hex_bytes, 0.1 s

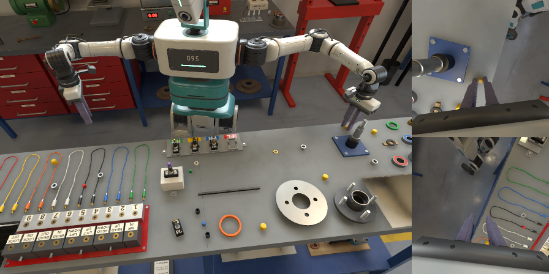R -497 655 737, 0 100 0, 33 0 -94, 34. L 607 778 784, 0 100 0, -48 0 88, 18. Base. Camera 797, -2 73 68, 100 3 0

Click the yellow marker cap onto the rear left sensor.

800800800800800800BC1800800800800800800FFF800800800
